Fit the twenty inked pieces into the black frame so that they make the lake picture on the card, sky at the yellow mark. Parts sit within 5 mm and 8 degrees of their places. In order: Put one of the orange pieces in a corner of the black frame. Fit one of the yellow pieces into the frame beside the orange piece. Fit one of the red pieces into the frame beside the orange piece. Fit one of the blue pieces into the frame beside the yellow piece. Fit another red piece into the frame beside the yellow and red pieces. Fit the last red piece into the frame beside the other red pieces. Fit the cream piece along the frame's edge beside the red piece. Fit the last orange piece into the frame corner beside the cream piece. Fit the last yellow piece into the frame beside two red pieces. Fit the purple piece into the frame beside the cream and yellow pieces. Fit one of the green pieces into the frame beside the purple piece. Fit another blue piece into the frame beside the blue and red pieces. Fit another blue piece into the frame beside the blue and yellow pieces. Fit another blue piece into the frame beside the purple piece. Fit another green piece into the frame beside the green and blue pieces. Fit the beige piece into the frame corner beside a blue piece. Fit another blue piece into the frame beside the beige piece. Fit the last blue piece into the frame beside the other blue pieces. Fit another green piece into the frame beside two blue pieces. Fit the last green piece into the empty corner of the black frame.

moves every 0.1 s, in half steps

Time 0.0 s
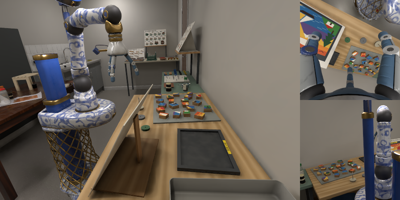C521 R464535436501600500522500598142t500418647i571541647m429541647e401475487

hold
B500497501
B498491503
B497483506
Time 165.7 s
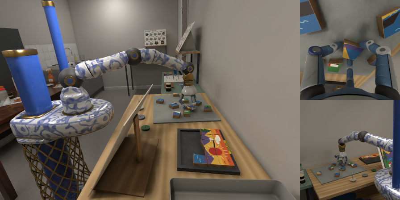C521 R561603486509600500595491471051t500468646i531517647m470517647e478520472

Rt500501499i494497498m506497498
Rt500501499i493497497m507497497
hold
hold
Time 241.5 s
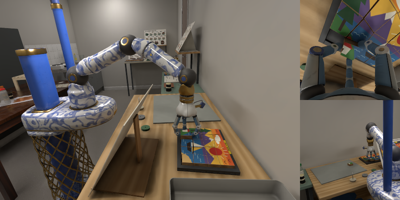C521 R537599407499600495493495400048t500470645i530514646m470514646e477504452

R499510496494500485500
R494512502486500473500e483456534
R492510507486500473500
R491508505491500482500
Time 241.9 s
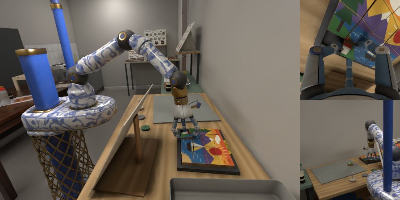C521 R537601406515598487491488401048t500470645i530514646m470514646e474497457

R494504502495500491500t500498500i496500499m505500499
R501502502498500499500t500494501i500503500m500503500
Rt500492501i504505500m496505500
Rt500493501i504505501m496505501
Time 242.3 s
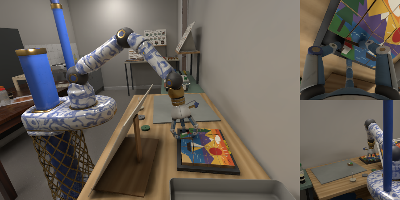C521 R537602407518597485491486401054t500465646i531516646m470516646e473496458

Ri503504501m496505501
Rm496504501
Rm496504501
Ri500499500m496503501
R500500500m496503501
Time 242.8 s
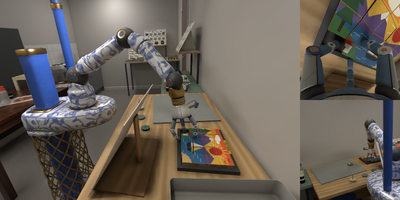C521 R537602407518597485491486401062t500461647i534520647m467520646e473496458

R500494500m496502501
R500484500m496502501
R502474508m499499500
R504466522t500502500i498499500m503497499
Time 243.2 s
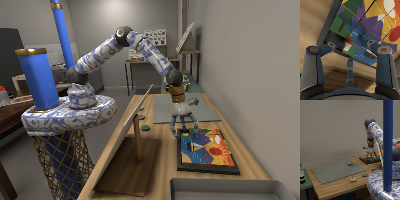C521 R537598408518597485491486401064t500461647i534519647m464521647e472494459

R511468545501500502500i496498499m504497499
R517476566503502503500t500506499i492496498m508495498
R523482587506504507500t500501500i499500500m501499500
R527482600507506508500t500499500m500500501
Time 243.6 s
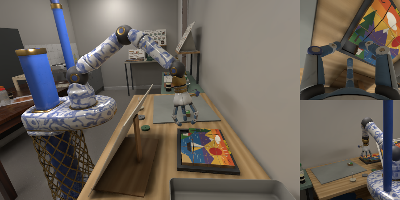C521 R541592424515598488489489401054t500465646i530517646m469518646e471492467

R530486608507506510500m498501501
R531490612509506510500
R528494610509506510500
R527498607509506508500
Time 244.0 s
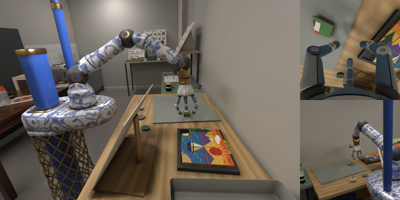C521 R548590450507599493485494401058t500463646i532518647m468518647e472496478

R526502595509506508500
R521504579509504508500
R518508561509504508500
R514510546508504506500
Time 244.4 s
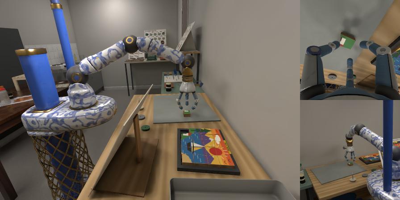C521 R552592466501600499482499402058t500463646i532518647m468518647e475503482

R508512527
R502510514
R502504506502500499500
hold
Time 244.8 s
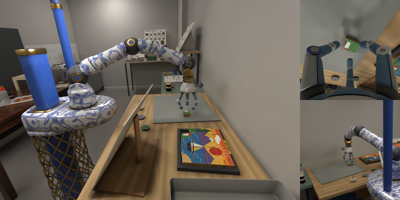C521 R553594469500600500481500402058t500463646i532518647m468518647e477506482

hold
R498500501
hold
R500502500
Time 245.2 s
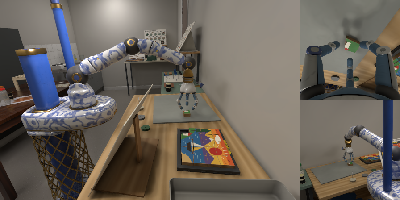C521 R553594469500600500481500402058t500463646i532518647m468518647e477506482

R498512501
R496524501
R497530503
R498532501t500502500i497499500m503499500
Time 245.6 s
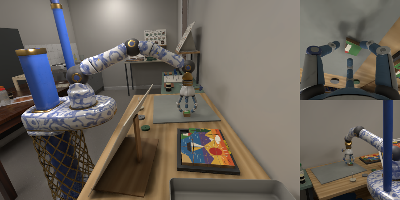C521 R552599470500600500481500402058t500463646i532518647m468518647e477508483

R499524498t500508500i493496500m508496500
R499514498t500511500i490494500m511494500
R498508501t500505501i497498500m504498500
Rt500502499i495497498m505497498
